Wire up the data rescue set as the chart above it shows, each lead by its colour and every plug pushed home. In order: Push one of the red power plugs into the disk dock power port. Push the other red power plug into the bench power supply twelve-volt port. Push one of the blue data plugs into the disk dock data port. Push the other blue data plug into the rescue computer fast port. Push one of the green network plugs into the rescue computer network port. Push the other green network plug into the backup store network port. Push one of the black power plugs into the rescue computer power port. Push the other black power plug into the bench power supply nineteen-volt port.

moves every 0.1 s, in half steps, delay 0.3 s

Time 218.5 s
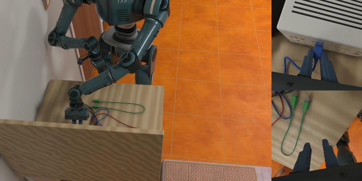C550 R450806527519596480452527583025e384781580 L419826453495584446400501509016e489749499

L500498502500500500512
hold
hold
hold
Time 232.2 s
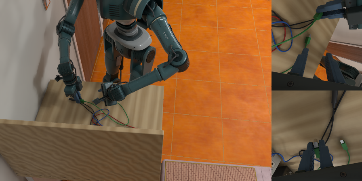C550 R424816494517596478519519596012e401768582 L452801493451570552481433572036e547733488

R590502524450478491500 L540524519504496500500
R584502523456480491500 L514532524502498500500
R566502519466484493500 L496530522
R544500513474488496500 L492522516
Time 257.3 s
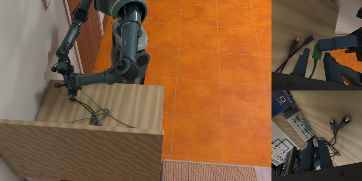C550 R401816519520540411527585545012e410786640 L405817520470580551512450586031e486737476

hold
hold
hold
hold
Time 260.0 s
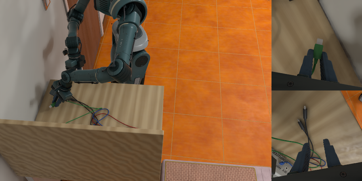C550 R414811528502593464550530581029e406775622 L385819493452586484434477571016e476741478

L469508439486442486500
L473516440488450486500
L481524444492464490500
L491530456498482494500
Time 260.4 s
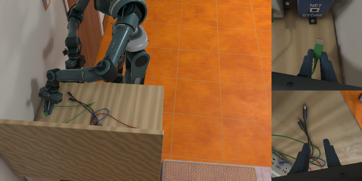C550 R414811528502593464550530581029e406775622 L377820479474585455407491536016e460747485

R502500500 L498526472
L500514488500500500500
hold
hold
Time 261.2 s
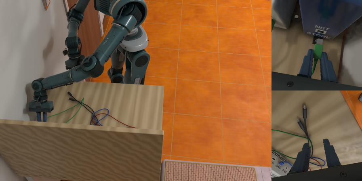C550 R414811528502593464550530581029e406775622 L372827466494584446400500510016e445751496

L500500480
L500500480
L500500484
L498500486
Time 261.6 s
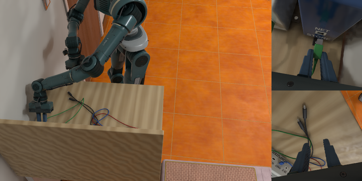C550 R414811528502593464550530581029e406775622 L372827464494584446400500510016e445751496

L498500490
L500498492
L500498494
hold
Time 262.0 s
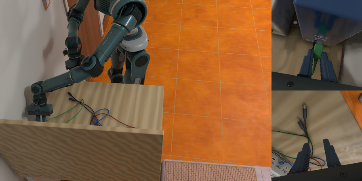C550 R414811528502593464550530581029e406775622 L372827461495584447400500510016e445751496

hold
L500498492
L500500488
L498500484
L498500484
L498500482
L498500480
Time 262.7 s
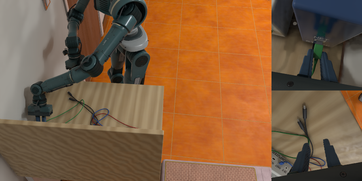C550 R414811528502593464550531581029e406775622 L372827460494584446400500510016e445751496

L498502480
L498502482
L500502488
L500502494
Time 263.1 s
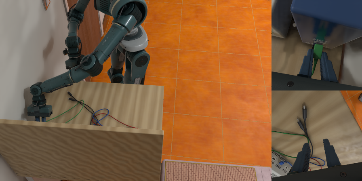C550 R415811529502593464550531581029e406775622 L372827459495585447400500510016e444751497

L500500496
hold
hold
L500498496
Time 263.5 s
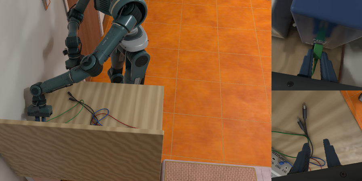C550 R415811528502593464550530581029e406775622 L372827459495584446400500510016e444751497

L500496496
L500496492
L500496488
L498496484
L498496480
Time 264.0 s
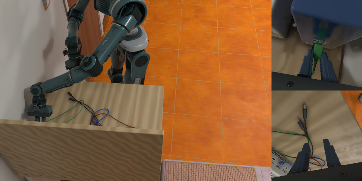C550 R414811528502593464550530581029e406775622 L372827459495584447400500510016e444751497

hold
hold
L500498484
L500498488
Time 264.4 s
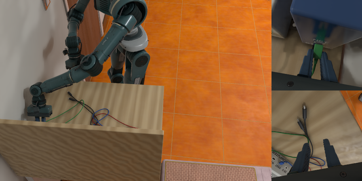C550 R415811529502593464550531581029e406775622 L372827459495585448400500510016e444751497

L500498492
L500498494
L500496496
hold
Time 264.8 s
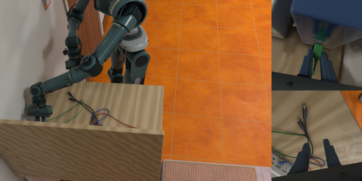C550 R414811528502593464550531581029e406775622 L372827459495585447400500510016e444751497

hold
L500500496
L500504498
L500506492
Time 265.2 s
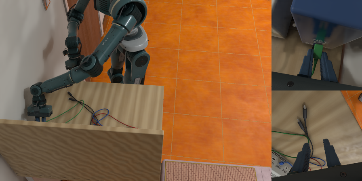C550 R414811528502593464550530581029e406775622 L372827459495584447400500510016e445751496

L500504488
L500504482
L498504478
hold
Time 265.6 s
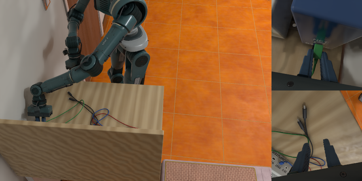C550 R415811529502593464550531581029e406775622 L372827459495584446400500510016e444751497

hold
R498502498 L500504488
L500504494
L502504498
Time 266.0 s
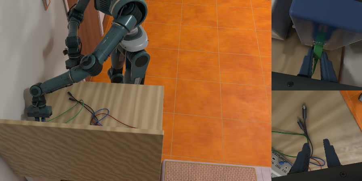C550 R415811529502593464550531581029e406775622 L372827458495584446400500510016e444751497

L502504502
hold
L502504502
hold
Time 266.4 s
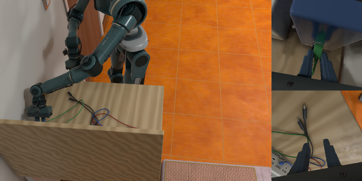C550 R414811528502593464550530581029e406775622 L372827458494584446400500510016e444751497

hold
L502504504502500498512
hold
hold
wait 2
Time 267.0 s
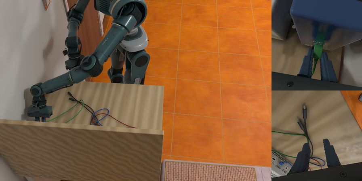C550 R414811528502593464550530581029e406775622 L372827459494584446401500510019e444751497

hold
R496500512e484496512 L502478512
R494500524e472492523 L504456528
R492498528e476494526 L509442544500510500500
R494498522 L519444556502524500510
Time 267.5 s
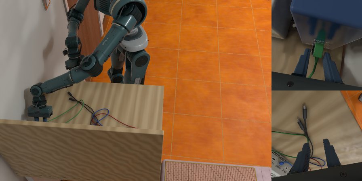C550 R414811529502593464550530581029e406775622 L372827459495584446401500510028e444752497

R498500512 L529464553504540500500
L535490547504552498500
L537502547504558496500
L537502549504560496500
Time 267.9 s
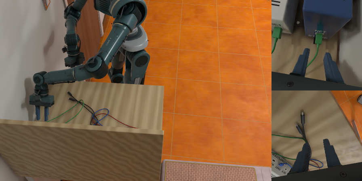C550 R413811534502593464550531581029e401774627 L375815469488584448403500523036e452746489

L539502549504558496500e565474471
L539502547504558496500
L539502547506558496500
L541502549504560496500
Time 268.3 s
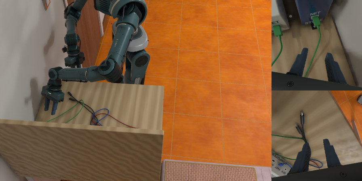C550 R413811534502593464550530581029e401774627 L383815480469586459421500561038e467743481

L541502549502558496500
L541502549502558494500
L543500549504558494500
L543500549502558494500
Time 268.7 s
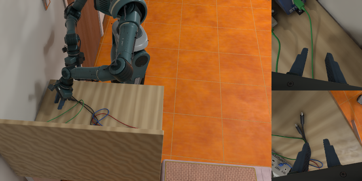C550 R413811534502593464550530581029e401774627 L393815491456588480460501592038e482737476

L545500549502560496500
L543504549502558496500
L537514547500554496500e508488498
L527528544498548496500
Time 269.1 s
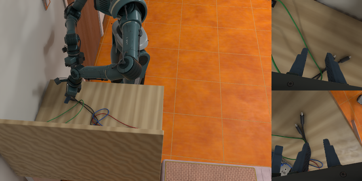C550 R413811534502593464550530581029e401774627 L402815501455589499498500600038e489734475

L507534530500532496500
L494536516500514498500
L492524506
hold
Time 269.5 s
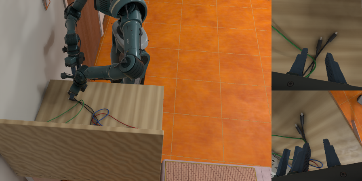C550 R413811534502593464550530581029e401774627 L409819511460590515535500594038e491732475

L500500500
hold
L496502502500500500487
L476510510
L456520517500502500500
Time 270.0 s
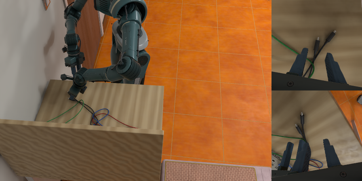C550 R413811534502593464550530581029e401774627 L407823512461591516538500592038e488734475

L454536519
L466546515500502500500
L482540508
R500500500 L494528502
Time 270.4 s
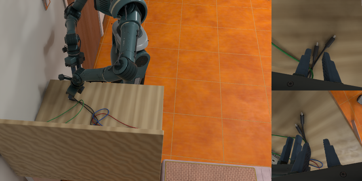C550 R413811534502593464550530581029e401774627 L402825514461591516539500592025e483737476

L510514496
L524508492
L528500487
L526500488
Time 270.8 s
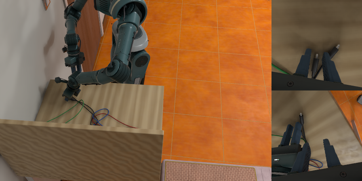C550 R413811534502593464550531581029e401774627 L397833516461591517539500592025e476742478

L516500492
hold
hold
L500500500500500500475
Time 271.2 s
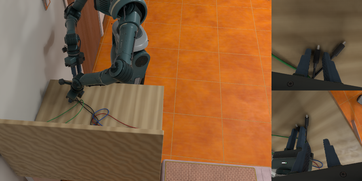C550 R413811534502593464550530581029e401774627 L403834514461591517539500592025e480741478

hold
hold
hold
hold
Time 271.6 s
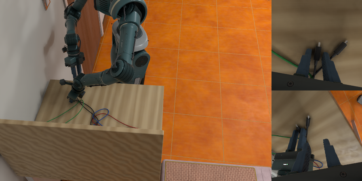C550 R413811534502593464550530581029e401774627 L403834513461591517539500592019e481741477

hold
L516478504
L532452511
L548430513500498500500
L556424509500492500500
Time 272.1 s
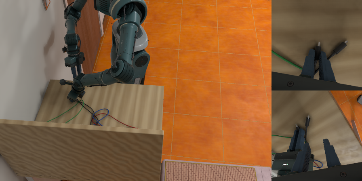C550 R413811534502593464550530581029e401774627 L403834513461591517539500592011e481741477

L546440485500472500500
L535466461500452500500
L525488444500442500500
L517500438500438500500
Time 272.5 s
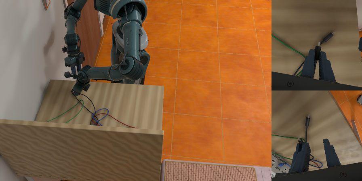C550 R413811534502593464550530581029e401774627 L413821515460590515537501593011e493734475

L513504436500436500500e510492500
L515506436500436500500
L515504436500436500500
L517504436500436500500
